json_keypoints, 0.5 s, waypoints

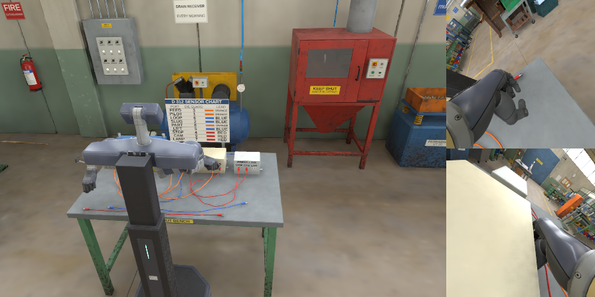R 529 -243 44, 5 -23 -97, -13 -97 23, 3, tips 14 35 105, 18 62 108, 7 45 63, -11 43 56, -22 42 51. L 219 503 63, 0 3 -100, 100 4 0, 8, tips 17 -30 106, 18 -64 107, 6 -43 74, -10 -41 66, -21 -39 59. Base. Camera -1165 -545 1232, 85 12 -51, 12 -99 -3
{"right": {"points": [523.1, -215.2, 160.3, 530.7, -232.0, 41.2, 527.7, -254.3, 46.4], "thumb": [14.4, 35.0, 105.0], "index": [17.9, 61.6, 108.3], "middle": [6.5, 44.6, 62.5], "ring": [-10.6, 42.9, 56.2], "little": [-22.0, 41.6, 50.8]}, "left": {"points": [219.3, 499.1, 183.4, 233.4, 503.2, 63.4, 205.1, 502.1, 63.4], "thumb": [17.0, -30.2, 106.3], "index": [17.7, -63.9, 107.3], "middle": [6.1, -43.1, 74.2], "ring": [-10.0, -40.6, 65.8], "little": [-21.2, -39.3, 59.3]}, "base": [0.0, 0.0, 0.000]}

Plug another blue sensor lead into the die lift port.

{"right": {"points": [522.0, -215.2, 160.1, 529.5, -229.7, 40.3, 525.9, -256.8, 46.7], "thumb": [15.5, 31.7, 105.4], "index": [17.7, 64.3, 107.6], "middle": [6.5, 44.0, 68.9], "ring": [-10.5, 42.3, 60.4], "little": [-21.0, 39.0, 54.9]}, "left": {"points": [218.7, 498.9, 183.6, 232.9, 503.1, 63.7, 204.6, 502.0, 63.7], "thumb": [17.1, -30.1, 106.4], "index": [17.3, -63.6, 107.2], "middle": [6.0, -43.3, 74.5], "ring": [-10.0, -40.6, 65.3], "little": [-20.9, -39.3, 59.3]}, "base": [-0.6, -0.1, -0.001]}
